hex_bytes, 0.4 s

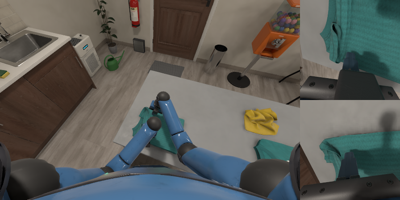R 27 796 423, -22 97 7, 92 23 -32, 0. L -28 797 261, -22 97 7, 92 23 -31, 0. Base. Head 0 56. Camera 1631, 0 83 56, 100 0 0

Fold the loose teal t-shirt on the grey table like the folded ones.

7FC87490C8358087FDFF781087F90D8537FA7FFFFF800800800800800
